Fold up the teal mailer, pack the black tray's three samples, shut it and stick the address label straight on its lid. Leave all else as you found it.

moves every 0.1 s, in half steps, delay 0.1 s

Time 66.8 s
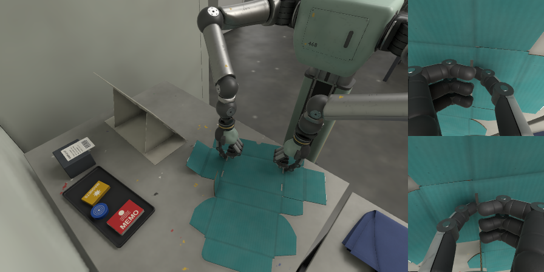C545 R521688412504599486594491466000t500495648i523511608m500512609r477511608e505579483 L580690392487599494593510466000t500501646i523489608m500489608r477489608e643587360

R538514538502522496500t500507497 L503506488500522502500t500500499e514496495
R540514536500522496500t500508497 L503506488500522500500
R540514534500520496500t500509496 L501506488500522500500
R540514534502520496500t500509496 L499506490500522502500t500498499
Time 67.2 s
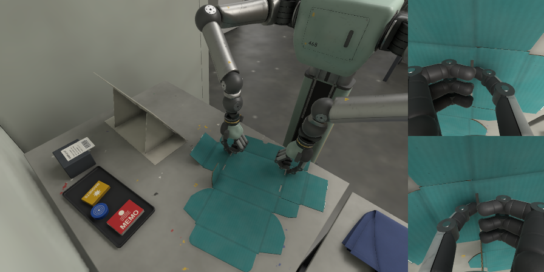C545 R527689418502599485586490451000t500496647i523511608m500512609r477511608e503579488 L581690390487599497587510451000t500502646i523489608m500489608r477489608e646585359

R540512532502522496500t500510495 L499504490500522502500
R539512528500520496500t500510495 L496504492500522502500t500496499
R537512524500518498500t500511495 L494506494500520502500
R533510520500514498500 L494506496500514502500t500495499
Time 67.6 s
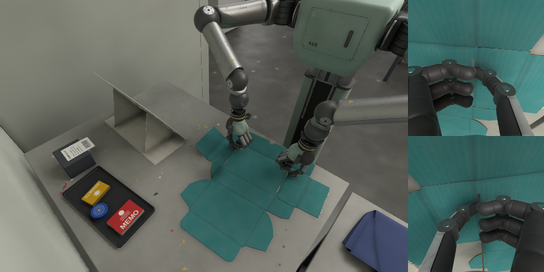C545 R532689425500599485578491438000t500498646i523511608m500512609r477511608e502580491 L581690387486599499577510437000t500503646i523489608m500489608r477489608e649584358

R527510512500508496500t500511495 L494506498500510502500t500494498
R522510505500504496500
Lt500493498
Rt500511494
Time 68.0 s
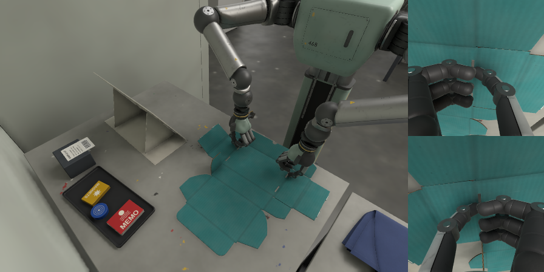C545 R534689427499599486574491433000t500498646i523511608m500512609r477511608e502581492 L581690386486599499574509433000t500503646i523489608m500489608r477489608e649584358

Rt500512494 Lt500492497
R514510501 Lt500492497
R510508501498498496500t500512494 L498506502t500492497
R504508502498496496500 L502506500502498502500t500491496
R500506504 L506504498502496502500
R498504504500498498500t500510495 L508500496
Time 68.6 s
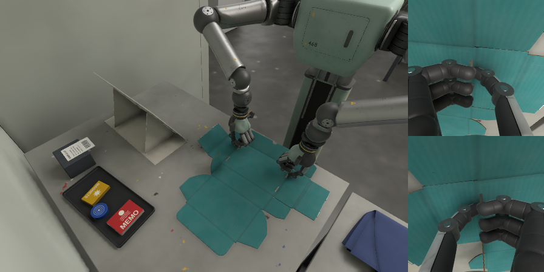C545 R534689428500599485574490434000t500501645i523511608m500512609r477511608e501581493 L582690386486599499574510434000t500500645i523489608m500489608r477489608e650584358

R496494506500498498500 L508494496500498502500
R496482508t500505497 L506484496t500496498
R496464508t500497502 L498466498500500500500t500502501
R504452508500502500500t500492504e500468506 L484454501504502498500t500505502
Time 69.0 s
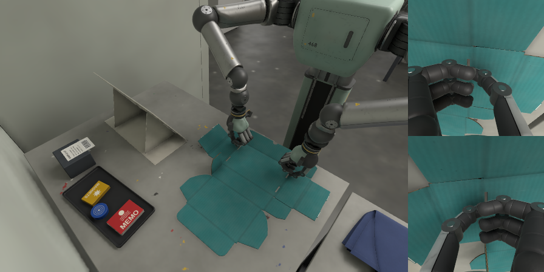C545 R532688428501599486575490435000t500509640i523511608m500512609r477511608e500580495 L583689385485599499575511435000t500494643i523489608m500489608r477489608e653584357

R523456515504514500500t500491504 L458468508510502497500
R545468526508526498500t500493503 L433488510512502495500
R560482535510534499500 L421500510514502493500e422504526
R568490542510540499500 L419502510516502493500t500502501e420506528
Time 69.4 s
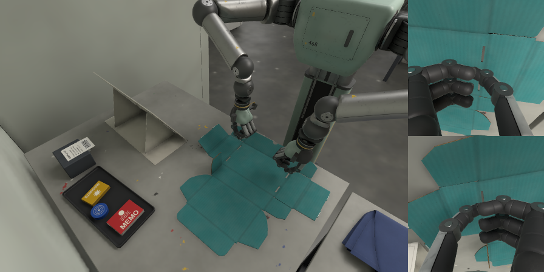C545 R537679432500599488568491427000t500502644i523511608m500512609r477511608e501575495 L575683386488599506575513435000t500498644i523489608m500489608r477489608e646581359

R570494542510542499500 L425504510514502495500e426514530
R572494540510542499500 L433512510512502497500e430518532
R566504536510538499500 L462530508508500498500
R558514529508532498500 L486540503
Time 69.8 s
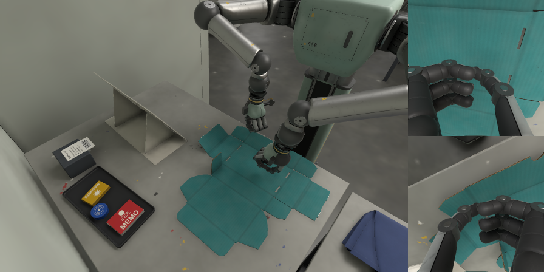C545 R551678441499600496543497410000t500500645i523511608m500512609r477511608e503575488 L558684387493598517574517435000t500500645i523489608m500489608r477489608e630583366

R543528518504524498500e514522469 L500538500500500500500
R526538509502514498500 L502530500
R510542503500506500500 L502526502
R502542500 L502530504
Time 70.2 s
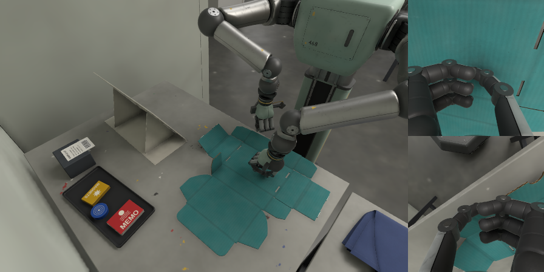C545 R561683446500600500526500403000t500500645i523511608m500512609r477511608e506580481 L556691387493598518574517435000t500497643i523489608m500489608r477489608e627587368

R496526500 L500528506t500505503
Lt500509506
R500500500
R500500500 Lt500512508
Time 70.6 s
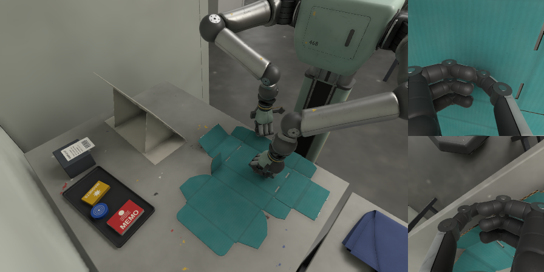C545 R561689446500600500525500403000t500500645i523511608m500512609r477511608e507584481 L556693387492598518574518436000t500491638i523489608m500489608r477489608e627588368

Lt500513509
Lt500515510
Lt500516510
R496500500 Lt500518511
Lt500519511
L500522506t500521512
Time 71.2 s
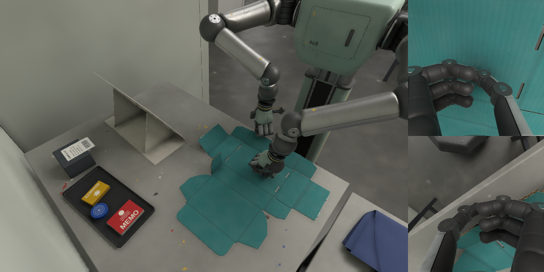C545 R561689445500600500525500403000t500500645i523511608m500512609r477511608e506584481 L556693387492598518574518435000t500492639i523489608m500489608r477489608e627588368

Lt500522512
Lt500523512
R494500496 Lt500523512
R487504485 L502528504t500525512
R483506477 L502530504t500526512
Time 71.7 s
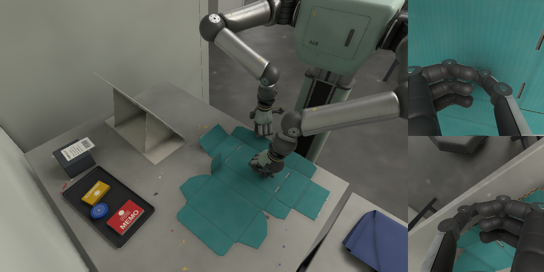C545 R560690445500600500524500403000t500500645i523511608m500512609r477511608e506584481 L556692387491598518574519435000t500493640i523489608m500489608r477489608e627588368

R481506473 L502532504t500527513
R483498477500494500500 L502534504t500528513
R485484485500484500500 Lt500529513
R485472485500476500500 Lt500531513
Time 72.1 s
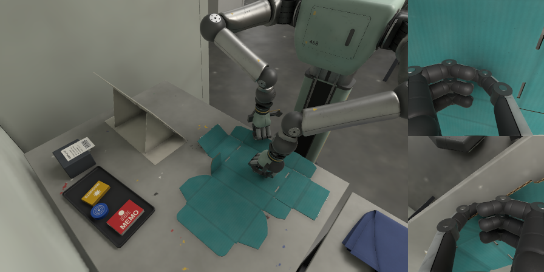C545 R557689441500600500528500404000t500498646i523511608m500512609r477511608e507584480 L555692387491598518574519435000t500494641i523489608m500489608r477489608e627588368

R485468483500472500500t500503499 Lt500532513
R487474485500476500500t500504499 Lt500533513
Lt500534513
Rt500504499 Lt500535513
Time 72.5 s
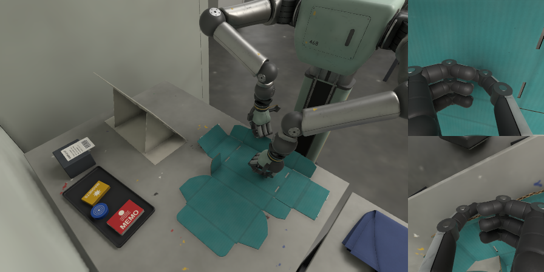C545 R555684438500600500544500410000t500498646i523511608m500512609r477511608e506580481 L555692387491598518574519435000t500494641i523489608m500489608r477489608e627588368

R496498496t500504498 Lt500536513
Rt500504498
R492494492498494500500t500504498 Lt500536513
R483488483496482500500e500480504 Lt500536513
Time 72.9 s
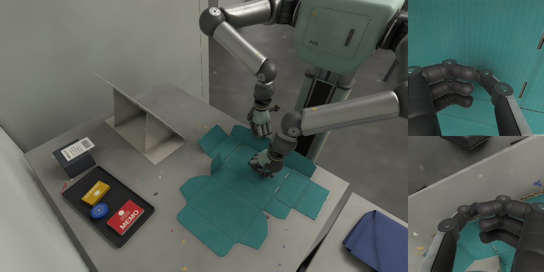C545 R555684438500600500545500410000t500499645i523511608m500512609r477511608e506579481 L555692388491598518574519435000t500496641i523489608m500489608r477489608e627588368

R475482477494474502500e500476506
R473482474494472502500t500504499 Lt500536513
R473486473492470502500t500503499 Lt500536512
R472488470490468503500 Lt500537512
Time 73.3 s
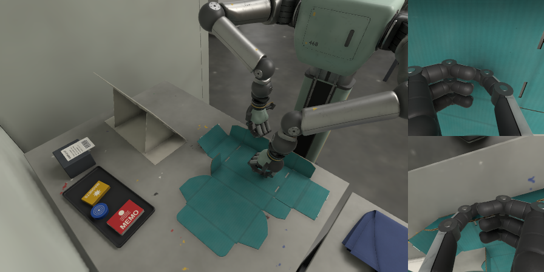C545 R551680434499600495560497420000t500501645i523511608m500512609r477511608e506576483 L555692388490598518574519435000t500497642i523489608m500489608r477489608e627588368

R477492477492474504500
R489496487496488502500t500501499
Lt500537512
hold
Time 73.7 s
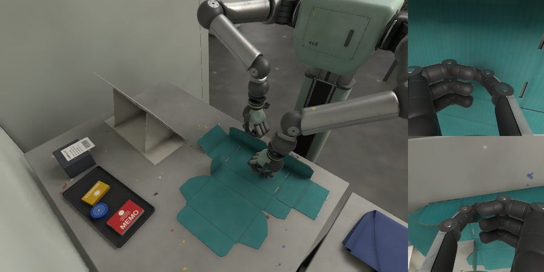C545 R548679431499600491571494430000t500501645i523511608m500512609r477511608e505574485 L555692388491598518574519435000t500498642i523489608m500489608r477489608e627588368

hold
R487498483496488502500t500501500
R477498473492476504500t500500499
R474500471490470505500t500500499
R474504471490472507500
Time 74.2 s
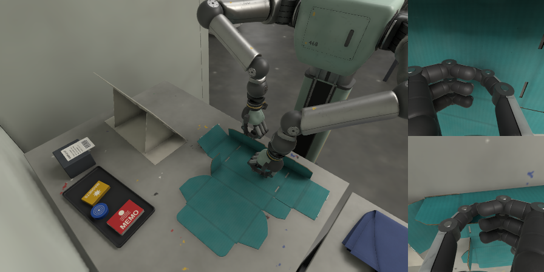C545 R546679428499599488577493437000t500501645i523511608m500512609r477511608e504574486 L554692388490598518574519435000t500498642i523489608m500489608r477489608e627588368

R477508473490482505500t500500501 Lt500536512
R479512477490492503500t500499501
R483512483492498502500t500498502
R487510487494500502500
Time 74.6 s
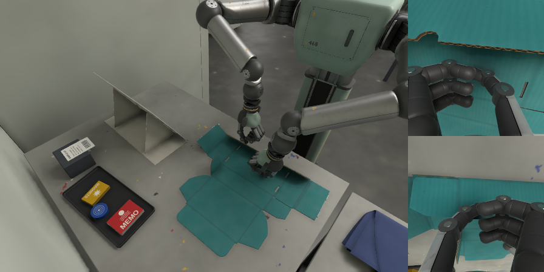C545 R542680423497598480586492449000t500502644i523511608m500512609r477511608e503575488 L554692388490598518574519435000t500498642i523489608m500489608r477489608e627588368

R491508489t500496502
Rt500495503
R500498496502500500500
R508490504506496500500t500493504e507482488
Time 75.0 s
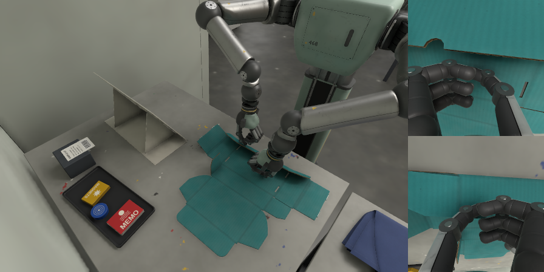C545 R541681423497598478586491450000t500504643i523511608m500512609r477511608e503576489 L554692388490598518574519435000t500498642i523489608m500489608r477489608e627588368

R517486519510490501500t500493504
R522486533514484501500
R526492541516480501500t500495503
R524500545518476501500t500496502
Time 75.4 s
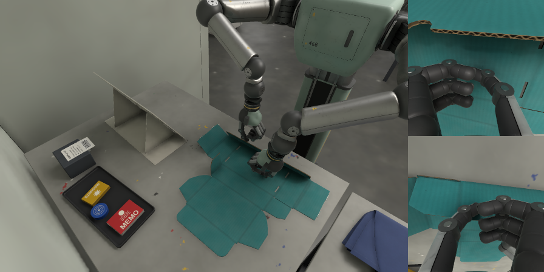C545 R544678427498599485589495456000t500499646i523511608m500512609r477511608e504573487 L554692388490598518574519435000t500498642i523489608m500489608r477489608e627589368

R522512543518474501500 Lt500535512
R520518539516476499500
R511514525510484499500t500499500
R502506508t500500499
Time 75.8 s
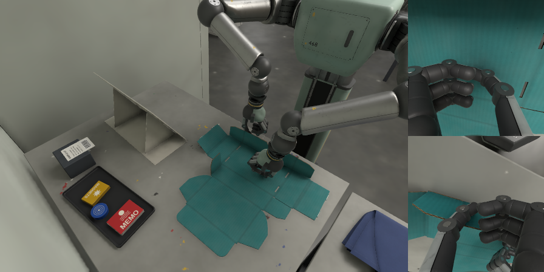C545 R549680437500600496596499472000t500496647i523511608m500512609r477511608e505572485 L554692388490598518574519435000t500498642i523489608m500489608r477489608e627588368

Rt500501499
Rt500502499
Rt500503498
hold
R500502498t500503498
R502502496
Rt500502499
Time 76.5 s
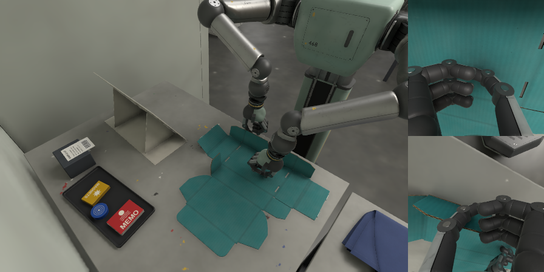C545 R550681438500600498597500475000t500499645i523511608m500512609r477511608e505573484 L554692388491598518574519435000t500498642i523489608m500489608r477489608e627588368

hold
Rt500501500
hold
R487506513496498494500
R468514538487494483500e460512602
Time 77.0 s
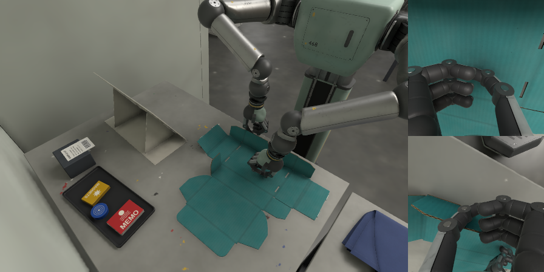C545 R550681438500600498597499475000t500501644i523511608m500512609r477511608e505573484 L554692388490598518574519435000t500498642i523489608m500489608r477489608e627588368

R455520558481492477500e454522648 Lt500535512
R450522563479490475500t500499501e465530666
R452512543483492479500e483518633
R454492507
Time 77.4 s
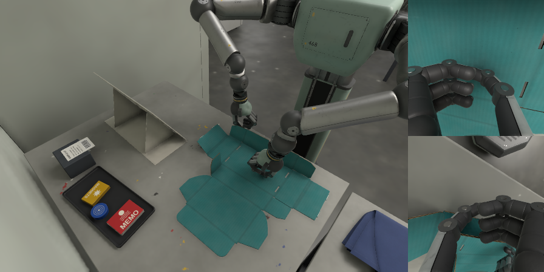C545 R540685449517597485596481482000t500501645i523511608m500512609r477511608e497577511 L554692388491598518574519435000t500498642i523489608m500489608r477489608e627588368

R457478476500502498500 Lt500534512
R466472458506508500500
R475470449508514502500
R485472443508514504500
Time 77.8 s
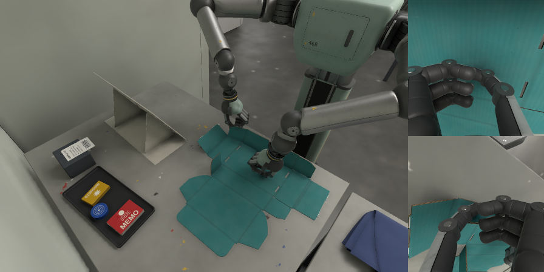C545 R532680444519597484595478479000t500500645i523511608m500512609r477511608e497575517 L554692388491598518574519435000t500498642i523489608m500489608r477489608e627588368

R499476442508514504500
R513480439506514504500t500500499
R527488443506516504500e516488429
R537494450508522502500t500501499e520492427 Lt500534512
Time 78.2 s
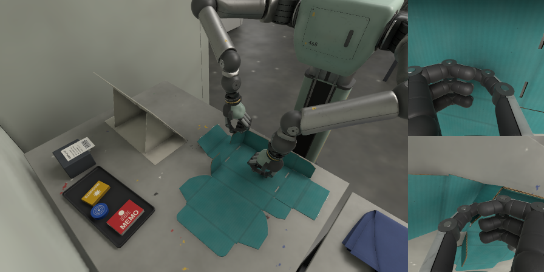C545 R533675432514598488593483468000t500499645i523511608m500512609r477511608e499572504 L554692388491598518574519435000t500498642i523489608m500489608r477489608e627588368

R544500460508524502500e520500435
R546506472508524502500e519506443
R543510482506524502500
R541512490504522502500t500502499
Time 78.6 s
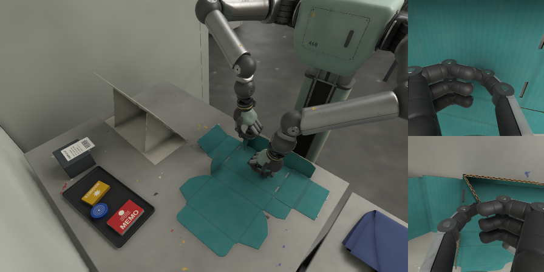C545 R542676425510599492586487451000t500499645i523511608m500512609r477511608e503571490 L554692388491598518574519435000t500498642i523489608m500489608r477489608e627588368

R536512496504518502500 Lt500533512
R532514502504516502500
R524512503504514502500
R518510505502510502500
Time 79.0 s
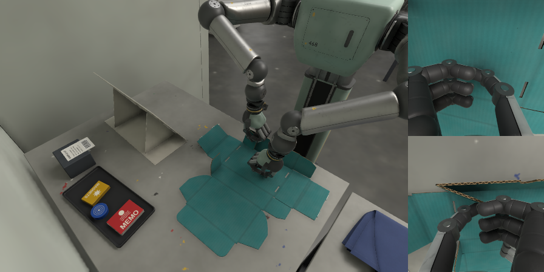C545 R550678425508600493578490439000t500500645i523511608m500512609r477511608e506574483 L555692388491598518574519435000t500498642i523489608m500489608r477489608e627588368

R512508505502506500500
R506504502t500501500
R494496494500496500500
R477486481496486498500
